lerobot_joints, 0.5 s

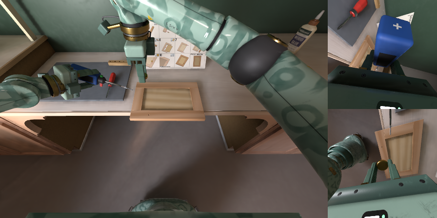R joints 102 -6 -70 66 135 -139 34, 519 71 1012, 0 1 -100, 100 1 0, 31. L joints 77 78 -80 114 79 -12 -94, 582 279 952, 75 -55 -36, 18 -35 92, 42. Torso joints 244. Base. Head 0 53. Camera 182 1 1270, 60 0 -80, 0 -100 0
{"right_j1.pos": 102.1, "right_j2.pos": -6.2, "right_j3.pos": -69.6, "right_j4.pos": 66.1, "right_j5.pos": 134.7, "right_j6.pos": -138.6, "right_j7.pos": 33.6, "right_grip.pos": 28, "left_j1.pos": 77.4, "left_j2.pos": 77.7, "left_j3.pos": -80.2, "left_j4.pos": 114.1, "left_j5.pos": 79.3, "left_j6.pos": -11.8, "left_j7.pos": -93.9, "left_grip.pos": 38, "t1.pos": 244.1, "forward.pos": 0.0, "left.pos": 0.0, "turn_left.pos": 0.0, "pan.pos": 0.0, "tilt.pos": 52.8}

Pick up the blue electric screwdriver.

{"right_j1.pos": 102.1, "right_j2.pos": -6.1, "right_j3.pos": -69.7, "right_j4.pos": 66.2, "right_j5.pos": 134.8, "right_j6.pos": -138.6, "right_j7.pos": 33.6, "right_grip.pos": 1, "left_j1.pos": 47.9, "left_j2.pos": 74.3, "left_j3.pos": -51.4, "left_j4.pos": 109.9, "left_j5.pos": 138.8, "left_j6.pos": -12.8, "left_j7.pos": -146.3, "left_grip.pos": 28, "t1.pos": 244.2, "forward.pos": 0.0, "left.pos": 0.0, "turn_left.pos": 0.0, "pan.pos": -0.1, "tilt.pos": 52.8}
